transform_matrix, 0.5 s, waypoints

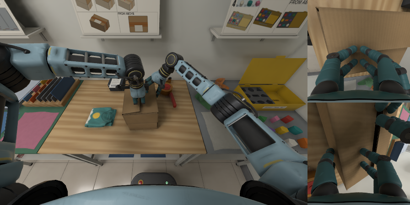R 575 31 200, -5 58 -81, -7 81 58, 58, tips 18 -64 133, 19 10 131, -19 11 132, -19 -70 130. L 482 73 222, 21 2 -98, 97 9 21, 5, tips 18 10 131, 19 -11 132, -19 -10 131, -19 10 131. Base. Head 0 52. Camera 129 0 640, 62 0 -78, 0 -100 0
right matrix: -0.996 -0.071 -0.049 0.575 -0.086 0.809 0.581 0.031 -0.001 0.583 -0.812 0.200; gripper: 0.058; thumb: 0.018 -0.064 0.133; index: 0.019 0.010 0.131; middle: -0.019 0.011 0.132; ring: -0.019 -0.070 0.130
left matrix: -0.088 0.974 0.209 0.482 0.996 0.086 0.019 0.073 0.000 0.210 -0.978 0.222; gripper: 0.005; thumb: 0.018 0.010 0.131; index: 0.019 -0.011 0.132; middle: -0.019 -0.010 0.131; ring: -0.019 0.010 0.131
base: 0.000 0.000 0.000
head: 0.001 0.900

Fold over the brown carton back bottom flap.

right matrix: -0.996 -0.070 -0.050 0.574 -0.086 0.804 0.588 0.033 -0.001 0.590 -0.807 0.197; gripper: 0.043; thumb: 0.018 -0.062 0.134; index: 0.019 0.008 0.131; middle: -0.019 0.010 0.131
left matrix: -0.089 0.975 0.206 0.481 0.996 0.087 0.017 0.069 -0.002 0.207 -0.978 0.208; gripper: 0.010; index: 0.019 -0.016 0.133; middle: -0.019 -0.009 0.131; ring: -0.019 0.010 0.132
